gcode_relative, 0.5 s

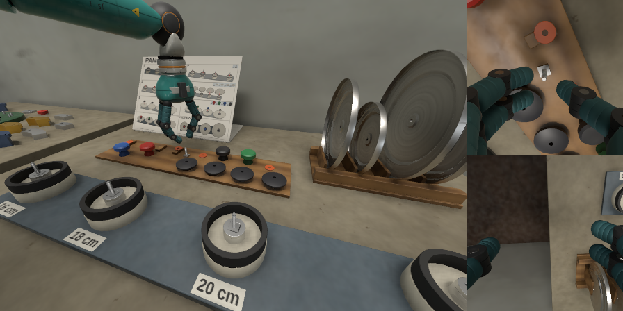R 308 -422 339, 0 1 -100, -1 100 1, 80, tips 0 -49 145, 12 48 147, -12 48 147. L 554 290 66, 1 0 -100, 87 -50 0, 20, tips 0 19 146, 12 -18 147, -12 -18 147. Base. Head 18 29. Camera 194 28 235, 83 27 -48, 31 -95 0

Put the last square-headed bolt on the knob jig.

T1 G91 G1 X0.0 Y0.0 Z0.0 A0.0 B0.0 C0.0 S80.3
T2 G91 G1 X0.1 Y0.2 Z-23.2
